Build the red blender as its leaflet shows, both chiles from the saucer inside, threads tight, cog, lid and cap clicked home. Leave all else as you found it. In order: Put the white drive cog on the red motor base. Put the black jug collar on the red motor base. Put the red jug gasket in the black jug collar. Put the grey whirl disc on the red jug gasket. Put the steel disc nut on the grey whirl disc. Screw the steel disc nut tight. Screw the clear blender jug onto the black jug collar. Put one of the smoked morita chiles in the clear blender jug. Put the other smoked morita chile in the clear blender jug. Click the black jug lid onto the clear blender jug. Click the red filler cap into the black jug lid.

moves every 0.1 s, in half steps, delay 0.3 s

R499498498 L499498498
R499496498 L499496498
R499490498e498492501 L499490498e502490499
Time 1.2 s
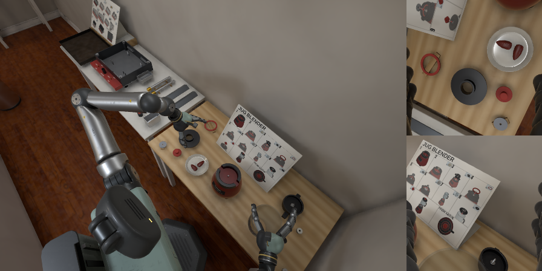C558 R565706290532506595588461473126t500425645i523574647m500574647r477574647e524763186 L486714384543590506448530420126t500576645i523426647m500426647r477426647e381657385

R497482497e497484500 L499480498e501482502
R497474497e497476500 L497472497e501472502
R499466498e498468501 L497466497e500466500
R500458497e501460502 L499458498e502458499
R500450497e507454499 L499452498e502452499
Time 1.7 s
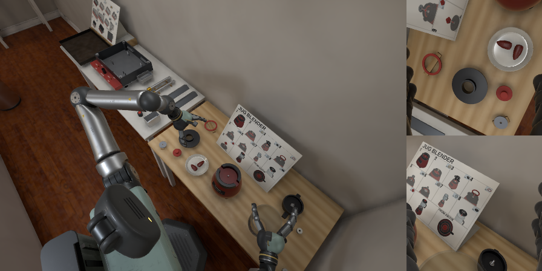C558 R565703290532507595588461473126t500425645i523574647m500574647r477574647e524761186 L486711384543590506448530420126t500576645i523426647m500426647r477426647e381655385

R499446498e510450499 L499448498e502450496
R497450497e506452500 L500448497e502452499
R497454497e503456500 L499452496e502456499
R499456498e501458502 L497456497e502456499
R499456498e501458502 L499458498e502456499
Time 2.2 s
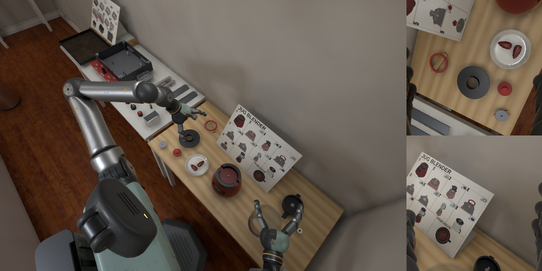C558 R565691290532507595588461473126t500425645i523574647m500574647r477574647e525750186 L486699384543590506449530420126t500576645i523426647m500426647r477426647e381644385

R499460498e498462501 L499460498e501460502
R499456498e500460500 L499458498e501458502
R497458497e497460503 L497458497e501458502
R499458496e498460501 L497456497e500456500
R500458497e498460501 L497458497e502458499
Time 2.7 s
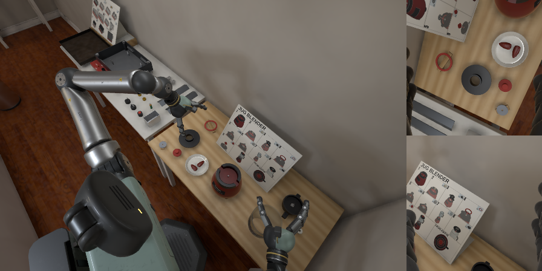C558 R565679290532507595588461473126t500425645i523574647m500574647r477574647e526738186 L486688384543590506448530420126t500576645i523426647m500426647r477426647e381633384

R499456498e503458500 L499456498e503456500
R499458498e500460500 L499458498e503458500
R497456497e501458502 L499456498e502456499
R497458497e498460501 L497458497e502458499
R497456497e501458502 L497456497e503456500
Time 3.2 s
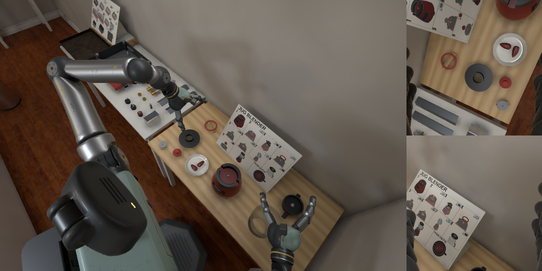C558 R565668290532507595588461473126t500425645i523574647m500574647r477574647e526727186 L486676384543590506448530420126t500576645i523426647m500426647r477426647e381621384

R499460498e498460501 L497460497e501458502
R499458498e498460501 L499458498e501458502
R499458498e498460501 L499456498e503456500
R499456496e501458502 L499456498e503456500
R499456496e500458500 L497456497e503456500
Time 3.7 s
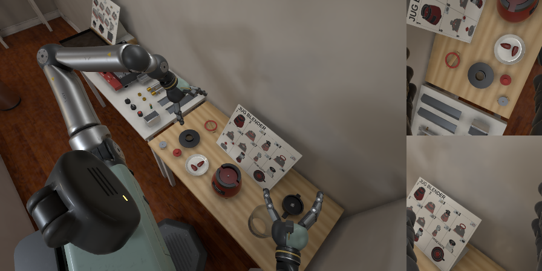C558 R565658290532507595588461473126t500425645i523574647m500574647r477574647e526715186 L486666384543590506448530420126t500576645i523426647m500426647r477426647e381610384

R497456497e498458501 L497458497e501456502
R499454498e501456502 L497454497e503454500
R499454498e501456502 L499454498e503454500
R499458498e498460501 L499456498e503456500
R497460497e496462501 L500460497e501458502
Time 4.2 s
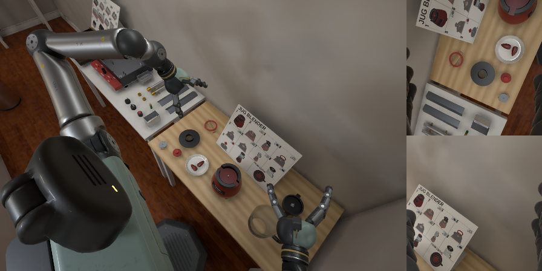C558 R565645290532507595588461473126t500425645i523574647m500574647r477574647e525704186 L486654384543590506448530420126t500576645i523426647m500426647r477426647e381599385

R497466497e490468501 L499468496e503462503
R497474497e489474502 L497474497e503470503
R499484498e494484502 L496482498e501480502
R499492498 L499492498
hold
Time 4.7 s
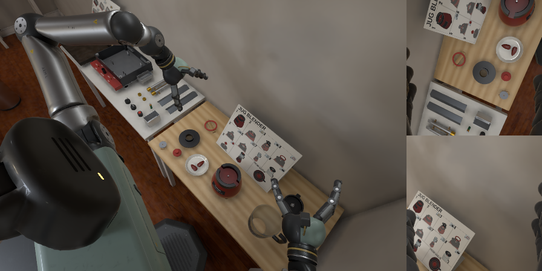C558 R565636290532507595588461473126t500425645i523574647m500574647r477574647e525693186 L486644384543590506448530420126t500576645i523426647m500426647r477426647e381587385

L499496498
hold
hold
hold
Ri500504498r500504498
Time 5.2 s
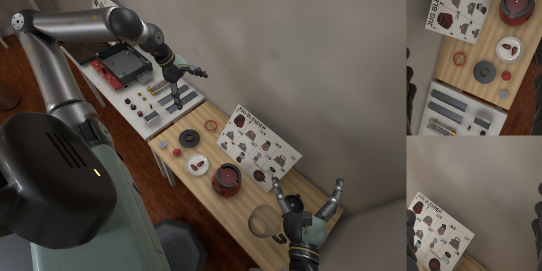C558 R565634290532507595588461473126t500425645i523574647m500574647r477574647e524691186 L486642384543590506448530420126t500576645i523426647m500426647r477426647e381585385

Ri500513494r500513494
Ri500518490r500518490
Ri500519489r500519489
Ri500516489r500516489
Ri500512491r500512491
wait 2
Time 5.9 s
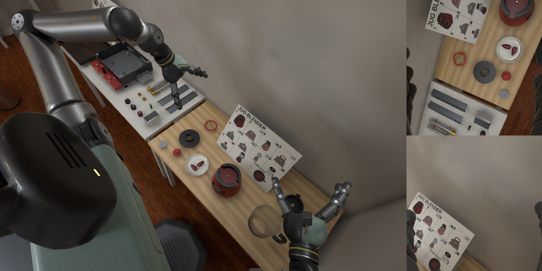C558 R565634290532507595588461473126t500425645i523591638m500574647r477591638e524691186 L486642384543590506448530420126t500576645i523426647m500426647r477426647e381585385

R505496509t500502500m500499500
R514502522498500501500t500505500m500495500
R523536530495502504500t500508500m500492500
R532572531490504506500t500510500m500491500
R534594524487504509500t500510500m500490500
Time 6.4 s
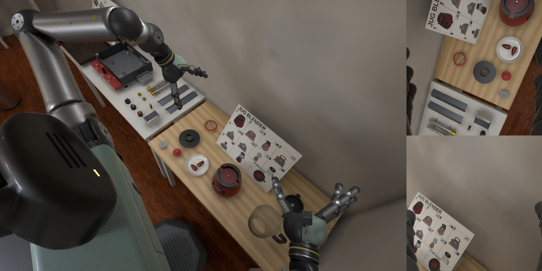C558 R565634291532507595588461473126t500425645i523603629m500573647r477603629e525691187 L486642384543590506448530420126t500576645i523426647m500426647r477426647e381585385

R534598518487504509500t500509500m500490500
R533600511485506510500t500507499m500489499
R534598505485508513500t500506499m500489499
R538600501483508514500t500506500m500489500e485510510
R537600500481508514500t500507500m500489500
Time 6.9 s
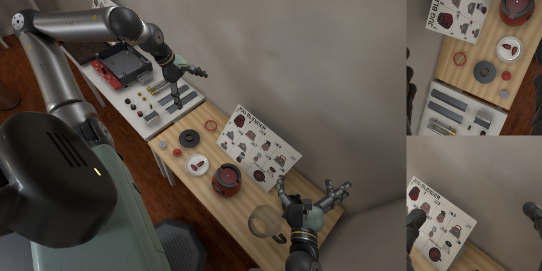C558 R574653298533517593590464474103t500438646i523603629m500559647r477603629e520695192 L486642384543590506448530420126t500576645i523426647m500426647r477426647e381585385

R537600497481508514500t500508500m500489500
R537598494482510516500t500509500m500489500
R538598488480512517500t500509500m500489500
R538600486479512518500t500509500m500494500
R538596486480512520500t500509500m500495500
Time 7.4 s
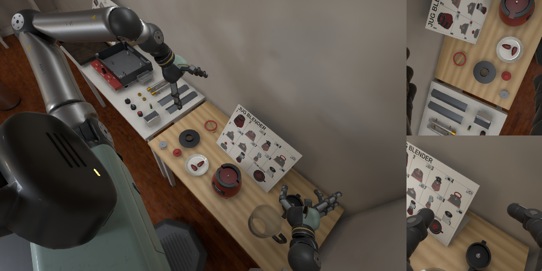C558 R584681300536536586592472473077t500447645i523603629m500542646r477603629e516698193 L486642384543590506448530420126t500576645i523426647m500426647r477426647e381585385

R538596486482512519500t500509500m500496500
R540598481482514519500t500509500
R538596477480516520500t500510500
R538594477482516519500t500506499i500499501m500489498r500499501
R537596476482516519500t500501499i500500499m500499500r500500499
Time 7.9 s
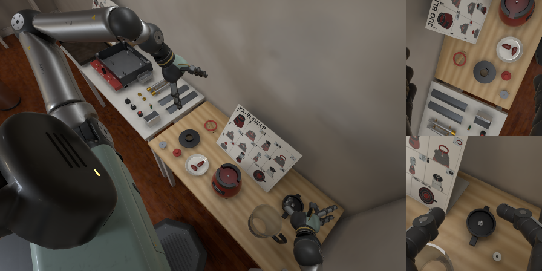C558 R595708297536557574593483468054t500459645i523603629m500531647r477603629e518697196 L486642384543590506448530420126t500576645i523426647m500426647r477426647e381585385

R539596474483516517500t500502500
R537594473483516517500t500502500
R537594470485516516500i500502498r500502498
R536592468485516513500i500502498r500502498
R532584470486514512500
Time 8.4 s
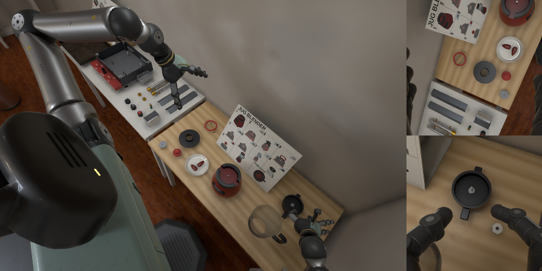C558 R606736291533574558590494456042t500467645i523600631m500527646r477600631e523696201 L486642384543590506448530420126t500576645i523426647m500426647r477426647e381585385

R526572475489512509500
R520560480492508507500i500502498r500502498
R512546484495506504500
R505524490i500505496r500505496
hold
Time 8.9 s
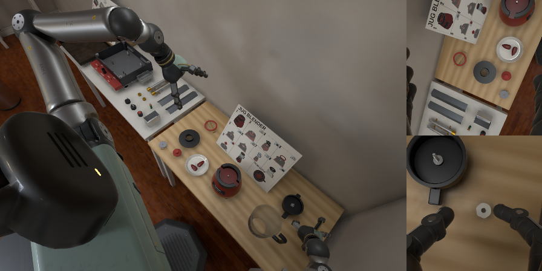C558 R615760283529585544584500446042t500469645i523598633m500528646r477598633e529692209 L486642384543590506448530420126t500576645i523426647m500426647r477426647e381585385

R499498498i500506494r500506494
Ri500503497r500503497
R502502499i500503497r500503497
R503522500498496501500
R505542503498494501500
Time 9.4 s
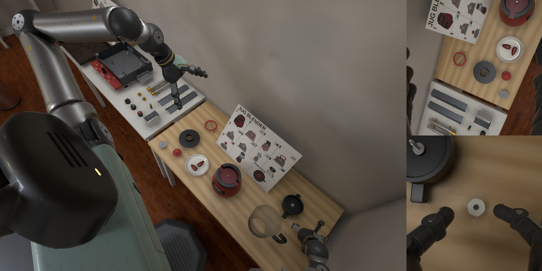C558 R617767281528586542582500443042t500469645i523601631m500528646r477601631e531691211 L486642384543590506448530420126t500576645i523426647m500426647r477426647e381585385

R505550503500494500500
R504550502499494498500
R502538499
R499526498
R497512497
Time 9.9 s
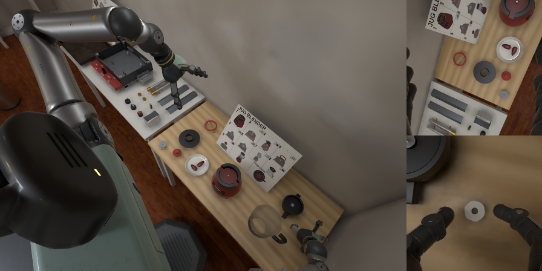C558 R618775282526587542584501446042t500469645i523600631m500528646r477600631e534689216 L486642384543590506448530420126t500576645i523426647m500426647r477426647e381585385

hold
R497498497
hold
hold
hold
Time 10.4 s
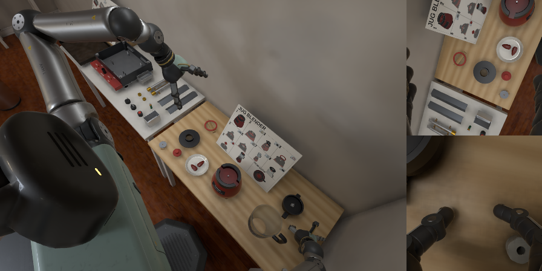C558 R618782282526587542585500448042t500469645i523600631m500528646r477600631e537686221 L486642384543590506448530420126t500576645i523426647m500426647r477426647e381585385

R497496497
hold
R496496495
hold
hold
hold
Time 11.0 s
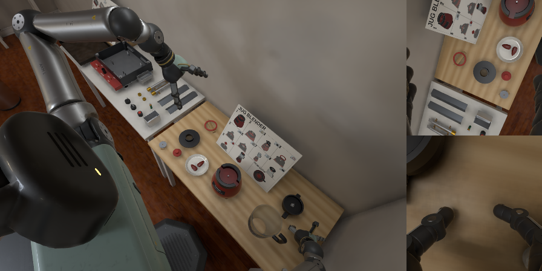C558 R618781282526587542585500448042t500469645i523600631m500528646r477600631e537687220 L486642384543590506448530420126t500576645i523426647m500426647r477426647e381585385

R500476500
R500454500
R499438498503498500500
R497432500e499500472
R499432498
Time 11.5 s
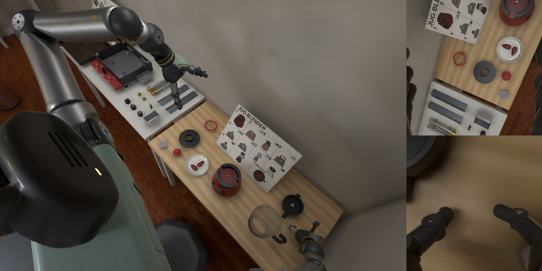C558 R618778282526587542585499448042t500469645i523600631m500528646r477600631e536687219 L486642384543590506448530420126t500576645i523426647m500426647r477426647e381585385

R500440500
R500450500
R499462498
R497478497
R497492497
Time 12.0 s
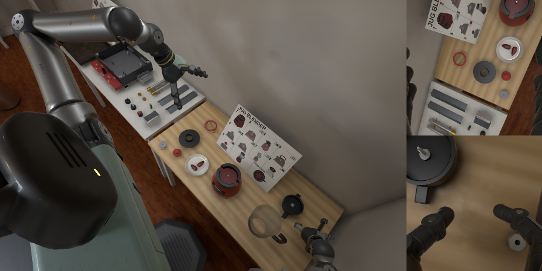C558 R618761282526586543585500448042t500469645i523600631m500528646r477600631e534689211 L486642384543590506448530420126t500576645i523426647m500426647r477426647e381585385

hold
hold
R499502517500502500500
R498508534498510504500
R497524537493540517500
R503538524488570526500
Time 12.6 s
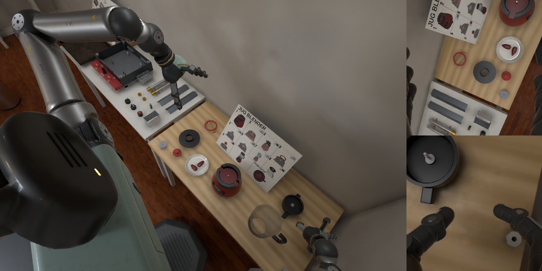C558 R618758282526587543586500448042t500469645i523600631m500528646r477600631e534689210 L486642384543590506448530420126t500576645i523426647m500426647r477426647e381585385

R505540503487584525500
R510532481485588519500
R510520462484588512500
R510504451483588502500e500494524
R508498442486584491500e500502506
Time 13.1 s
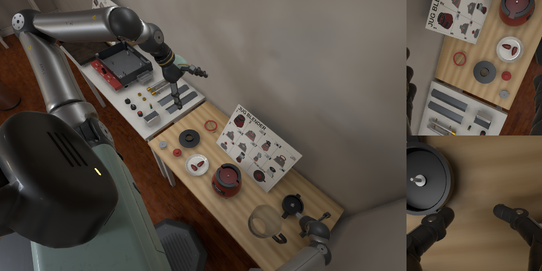C558 R619765288526593525555507417042t500469645i523600631m500529646r477600631e534688225 L486642384543590506448530420126t500576645i523426647m500426647r477426647e381585385

R511494440487578482500e490504504
R509492437490568477500e487510501
R507488441493556474500e486512496
R507492444496538477500e491510489
R505498454497524481500e493506492
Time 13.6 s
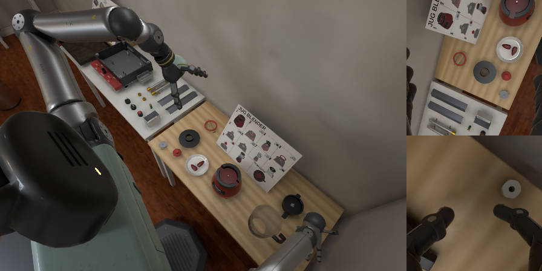C558 R622768275533594490479497402042t500469645i523600631m500529646r477600631e532689230 L486642384543590506448530420126t500576645i523426647m500426647r477426647e381585385

R505498472498514489500e499502498
R501500489e503498503
Re504498505
hold
hold
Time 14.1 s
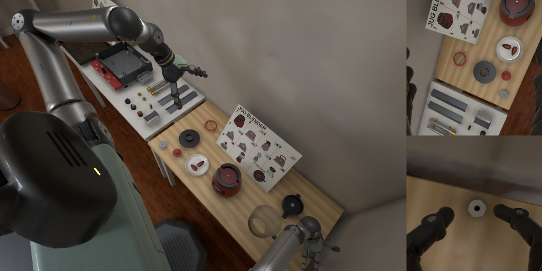C558 R624766263542587475448501415042t500469645i523600631m500529646r477600631e529692227 L486642384543590506448530420126t500576645i523426647m500426647r477426647e381585385

R499522496
R500546494
R500554494498498501500e508482549
R500550497
R497542500
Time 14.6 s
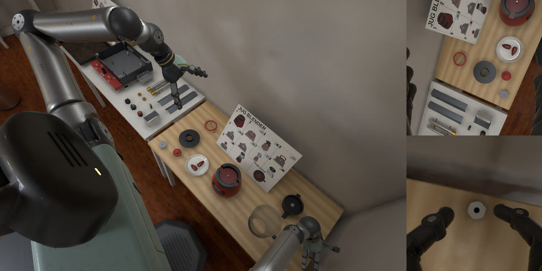C558 R624768263543587474448500415042t500469645i523600631m500529646r477600631e529691228 L486642384543590506448530420126t500576645i523426647m500426647r477426647e381585385

R497530497
R497512497
hold
hold
hold
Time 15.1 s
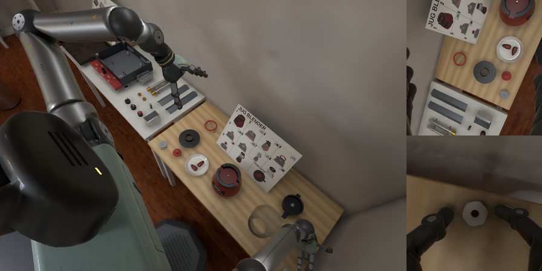C558 R625781262542587474449499414042t500469645i523600631m500529646r477600631e532686239 L486642384543590506448530420126t500576645i523426647m500426647r477426647e381585385

Rt500502500i500502498m500499500r500502498
Rt500505500m500495500
Rt500508500m500492500
Rt500511500m500489500
Rt500503499m500496499
Rt500511496i500501499m500484494r500501499
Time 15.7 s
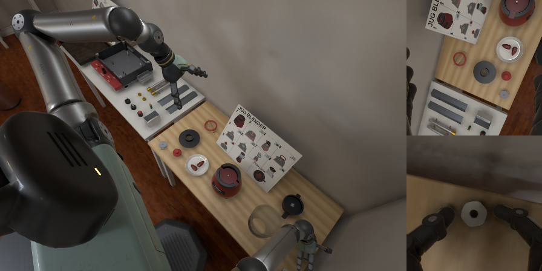C558 R624782262542587474449499414039t500470645i523600632m500527646r477600632e532686239 L486642384543590506448530420126t500576645i523426647m500426647r477426647e381585385

Rt500504499i500503498m500494498r500503498
Rt500514496i500501499m500481493r500501499
Rt500523491i500497502m500468484r500497502
Rt500526488i500494505m500464480r500494505
R499494496i500494505r500494505
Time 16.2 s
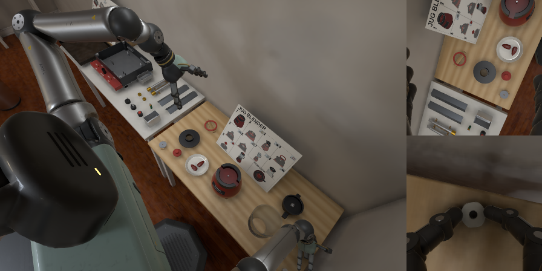C558 R624782262542587474449499414021t500478644i523599632m500518645r477599632e532686239 L486642384543590506448530420126t500576645i523426647m500426647r477426647e381585385

R499470498t500524489i500494505m500465481r500494505
R497442500i500493505r500493505
R494416505499496498500i500495503r500495503
R489402512497490497500e488520447
R483398523496486498500i500497502m500466482r500497502e498510452
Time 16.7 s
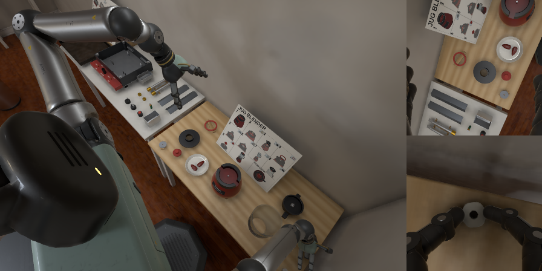C558 R624779262542587474448499414019t500480644i523594636m500517645r477594636e531688237 L486642384543590506448530420126t500576645i523426647m500426647r477426647e381585385

R477402531494486500500t500523490i500494503r500495503e507502462
R469404538494484500500e513498470
R462408541496482498500e513492473
R450414543497482500500i500496502r500498501e514490477
R443420544498482501500i500496502r500498501e515490481
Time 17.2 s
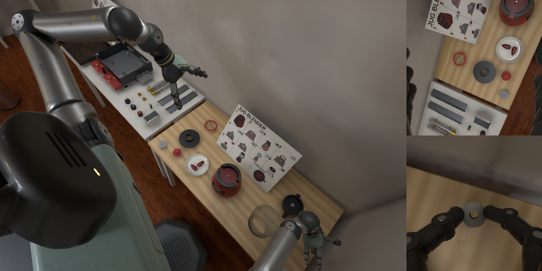C558 R621754268546585476456498410019t500480644i523587641m500517645r477587641e528693223 L486642384543590506448530420126t500576645i523426647m500426647r477426647e381585385

R433428545500482503500e511494482
R423436543501482504500e508494485
R415452537504482505500
R410466534505484506500i500498500r500498501
R410484525504486505500
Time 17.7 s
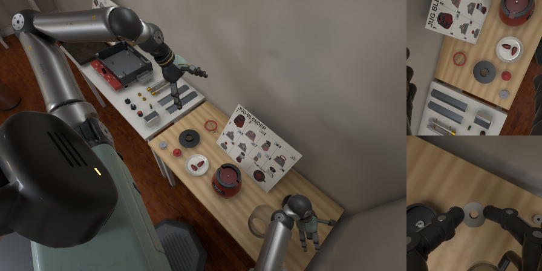C558 R607732280550585483472497404019t500480644i523580644m500517645r477583643e531691215 L486642384543590506448530420126t500576645i523426647m500426647r477426647e381585385

R418496516503488503500
R434506507503492503500
R452508502503494503500
R473506500
R490502498
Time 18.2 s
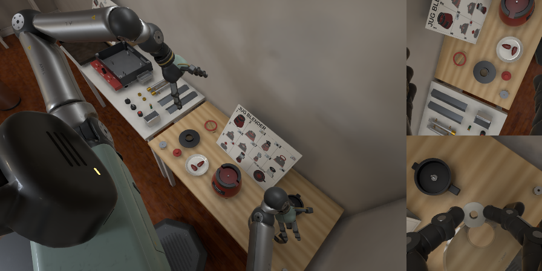C558 R586725288549587492486499401019t500480644i523577645m500517645r477581644e530692210 L486642384543590506448530420126t500576645i523426647m500426647r477426647e381585385

hold
hold
hold
hold
hold
R500500497
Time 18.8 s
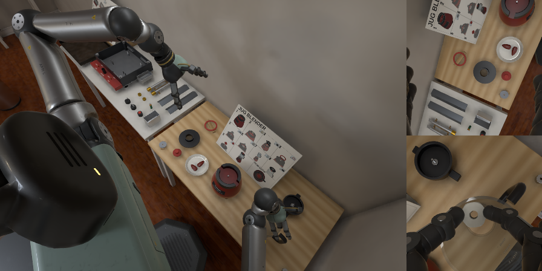C558 R578726290548588495489500401019t500480644i523577645m500517645r477581644e529692208 L486642384543590506448530420126t500576645i523426647m500426647r477426647e381585385

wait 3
B500503503
B499514513
B498528526
B497540538
B497547545
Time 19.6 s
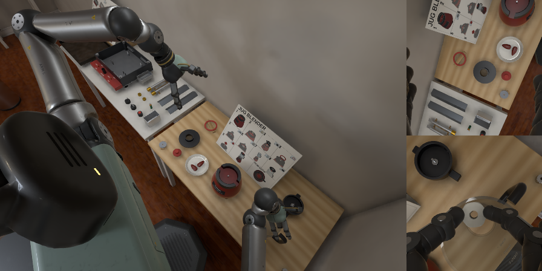C558 R578726290548588495489500401019t500480644i523577645m500517645r477581644e529692209 L486642384543590506449530419126t500576645i523426647m500426647r477426647e380585385

B496551548
B496548545
B497540538
B498528528
B499514515
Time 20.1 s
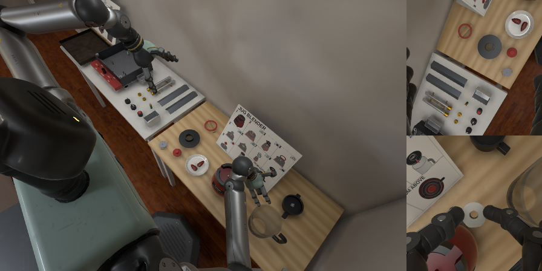C558 R559726328548587502504500400019t500480644i523577645m500517645r477581644e522692240 L454642409542590511461529413126t500576645i523426647m500426647r477426647e350586394

hold
hold
hold
hold
hold
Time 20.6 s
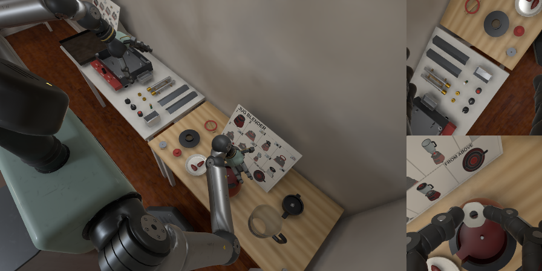C558 R544726348548587506512500401019t500480644i523577645m500517645r477581644e516693257 L433642419541590515468530410126t500576645i523426647m500426647r477426647e332584396

hold
hold
Rm500467483r500499500
hold
hold
